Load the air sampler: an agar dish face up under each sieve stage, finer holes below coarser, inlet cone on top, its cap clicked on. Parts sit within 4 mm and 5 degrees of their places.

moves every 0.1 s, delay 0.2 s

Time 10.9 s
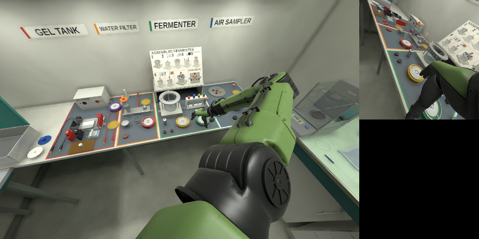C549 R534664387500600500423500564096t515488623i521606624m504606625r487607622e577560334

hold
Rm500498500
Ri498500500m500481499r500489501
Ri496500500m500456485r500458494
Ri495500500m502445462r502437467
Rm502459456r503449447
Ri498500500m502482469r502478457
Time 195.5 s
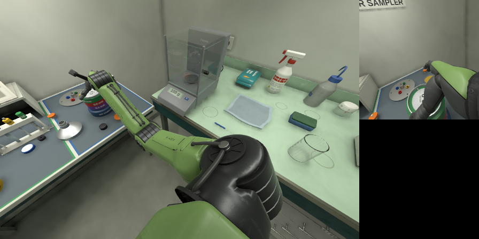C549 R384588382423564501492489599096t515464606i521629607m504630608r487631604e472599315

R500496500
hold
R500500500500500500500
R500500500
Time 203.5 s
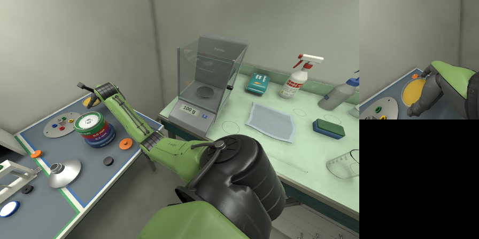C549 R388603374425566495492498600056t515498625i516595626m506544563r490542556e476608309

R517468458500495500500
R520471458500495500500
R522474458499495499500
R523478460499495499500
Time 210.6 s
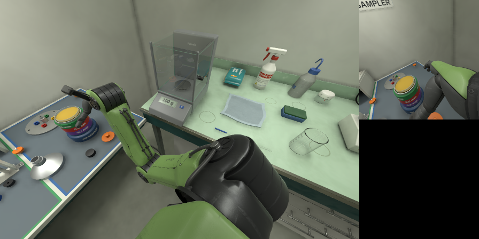C549 R407584335428567482475499597096t515464606i521630607m504630608r487631605e472617294

R501499500 B429502475
B430502476
B433502475
B437501477
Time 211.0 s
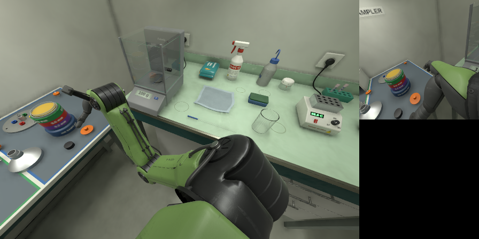C549 R407584335428567482475499597096t515464606i521630607m504630608r487631605e472617295

B442501480
B449501481
B458501484
R498501501 B467501488
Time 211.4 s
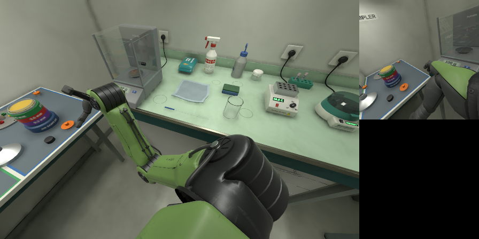C549 R407584335428567482475499597096t515464606i521630607m504630608r487631605e472617295

B477500492
B488500497
B497500502
B504500510
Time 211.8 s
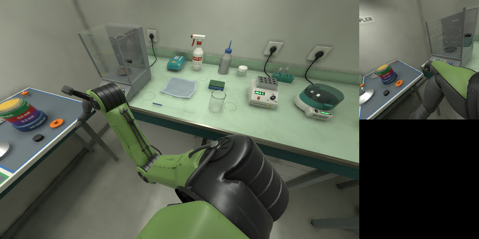C549 R407584335428567482475499597096t515464606i521630607m504630608r487631605e474617294

B508500521
R499500499 B512501534
B515501545
B518501554
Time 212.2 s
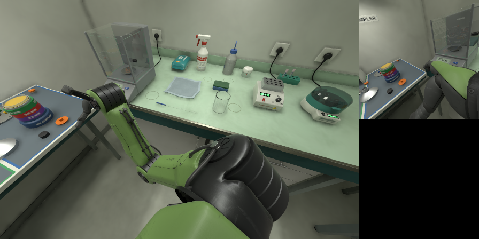C549 R407584335428567482475499597096t515464606i521630607m504630608r487631604e476617293

R498501500500500500500 B520501562
B523502570
B525502575
B526502577
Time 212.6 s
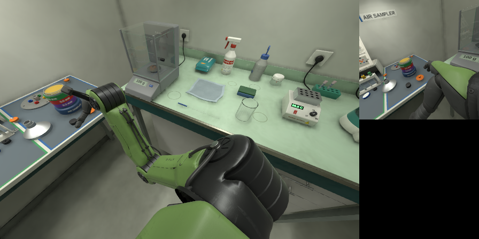C549 R407584334428567482475499597096t515464606i521630607m504630608r487631604e478617293

B526502578
B526502579
B525502577
B524502573
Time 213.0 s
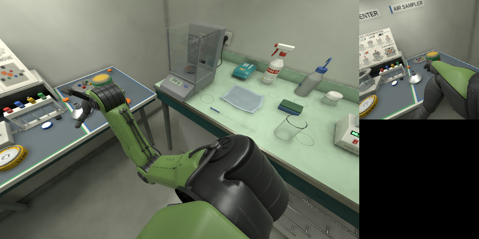C549 R407584334428567482475499597096t515464606i521630607m504630608r487631604e478617292

B522502567
B519502559
B516501550
B513501539
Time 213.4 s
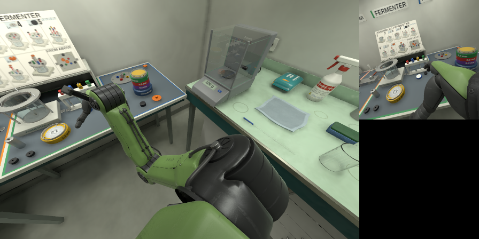C549 R407584334428567482475499597096t515464606i521630607m504630608r487631604e478617292

B510501529
R501500500 B506501519
hold
R502499500
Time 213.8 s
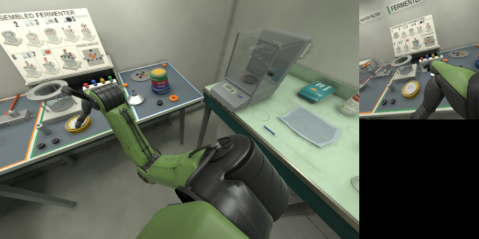C549 R407584334428567482475499597096t515464606i521630607m504630608r487631604e476617292

hold
hold
hold
R491504506501500500500t500504505i500494505m500494505r500494505 B500500500
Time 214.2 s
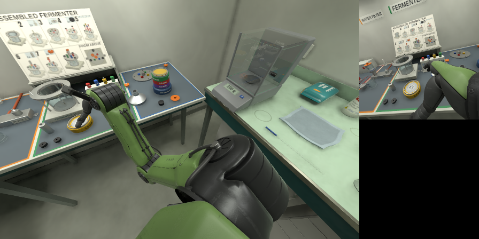C549 R407584335428567482475499597096t515464606i521630607m504630608r487631604e475617293

R482508511502500501500t500512510i500488510m500488510r500488510
R474514516503500502500i500488510m500488510r500488510
R469518519503500502500t500509506i500495504m500495504r500495504
R467522521504499502500t501503503i500498501r500496502
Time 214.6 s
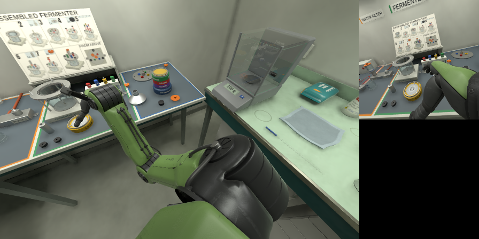C549 R402587338427567483475497597096t515471613i521622614m504622615r487623612e475617293

R467525521504499502500t500504501i500494502m500497500
R469528520504500502500t500497498i500498502m500497502
R471530519504500503500t500499499i500499501m500498502
R474531516504500503500t500502501i499500500m499500500
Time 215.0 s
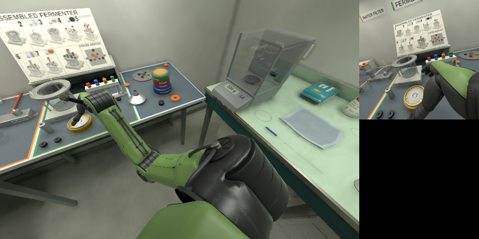C549 R388596346426566485474492596096t515478617i521615618m504618618r488617615e474616293

R478530513504500502500t500514505i500492503m500496501
R484525510503500501500t500501501i500499500m500499500
R489519507502500501500t500497499i500502499m500501500
R495510504i500505498
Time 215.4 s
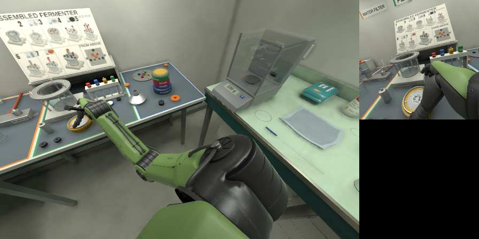C549 R377609352424564488473486595096t515483619i521612620m504615619r488617615e474615294

hold
hold
hold
hold
hold
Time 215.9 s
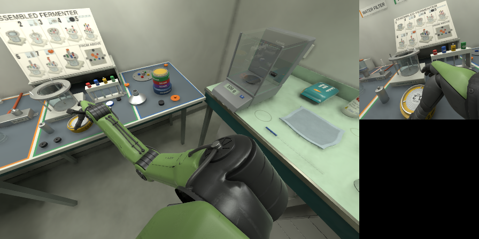C549 R375612353424564489474484595096t515478617i521616618m504617619r488617615e474615294

hold
R500499501
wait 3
R493506500
R487512500500499501500
R485516500
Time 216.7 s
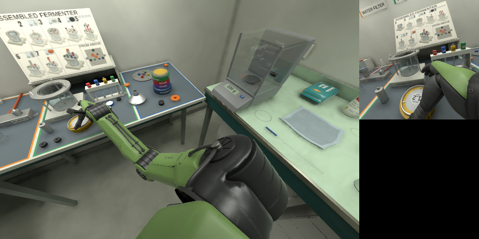C549 R375612354424564489474484595096t515478617i521616618m504617619r488617615e474615295

R487518499500499500500
R491517499
R495514499
R497510499
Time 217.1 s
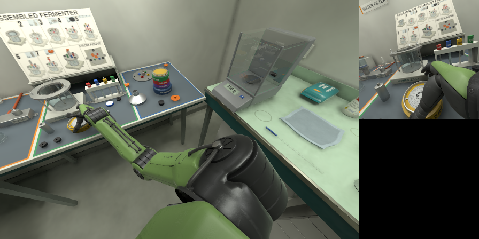C549 R369619353424563488472484595096t515478617i521616618m504617619r488617615e472613295

R498508499
hold
hold
hold
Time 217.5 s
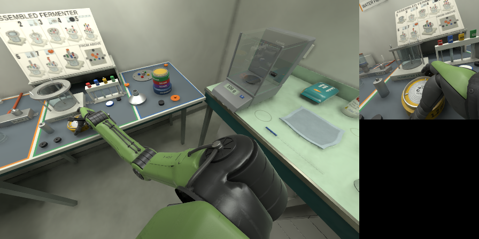C549 R368623353423563488472484595096t515478617i521616618m504617619r488617615e472613294

Rt493501501m500491504r500489504
Rt494511505m500488503r499487504
Rt496512505m500488503r499487504
Rt498513504m500488502r500487503
Rt496510502m500488502r501487502
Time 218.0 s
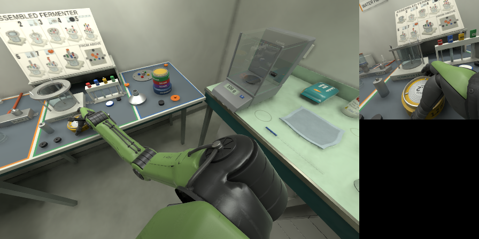C549 R368623353423563488472484595096t510481620i521616618m504608622r487606619e472613294

Rr501487502
R500501500m500491501r501487502
Rm500493500r501487501
hold
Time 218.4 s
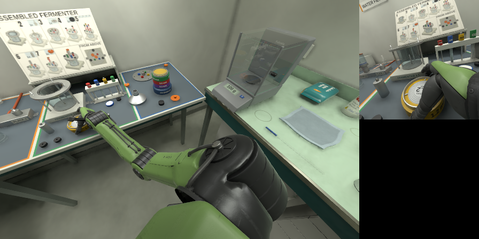C549 R368623353423563488472484595096t510483620i521616618m504604623r487601620e472613295

Rr501486501
hold
hold
R501489503
R503477507
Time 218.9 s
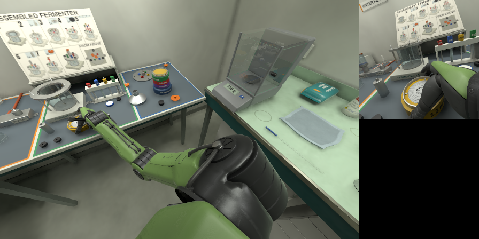C549 R368623353423563488472484595096t511484621i521616618m504605623r487602620e472613295

R508466514501502500500
R514464520500504500500
R521465528500506500500
R524468533500507500500
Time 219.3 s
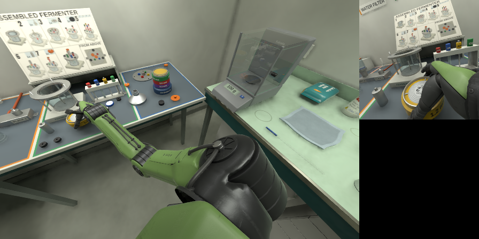C549 R371614358424564490474484595096t510485621i521616618m503605623r486602620e471612297

R528473537500508500500
R530475538500509501500
R532479538500510500500
R534479538500510500500
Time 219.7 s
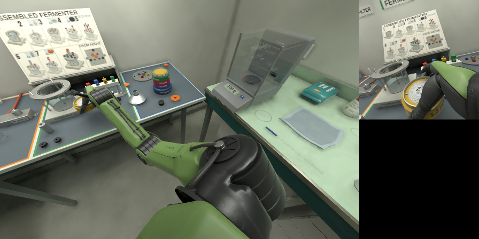C549 R381601372423564498485484598096t510485621i521616618m503605623r486602620e474608306

R535481537500510500500
R536482535500510500500
R537481535501510500500
R538481534501510500500
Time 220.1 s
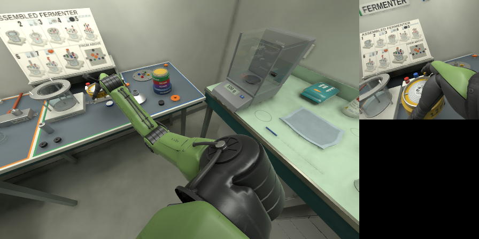C549 R395593388423563509499485599096t510485621i521616618m503605623r486602620e480606316

R540482533500510500500
R541482532500511500500
R542482530500511500500
R543482529500511500500
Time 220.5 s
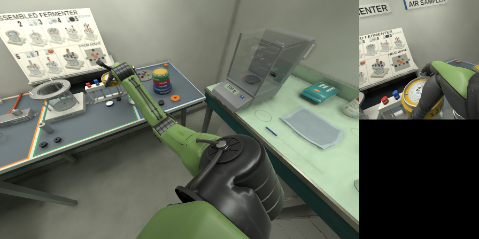C549 R411586403425563521514484598096t510485621i521616618m503605623r486602620e487602325

R544483527500511500500
R544483526500511499500
R545484524500511499500
R546484523500511500500
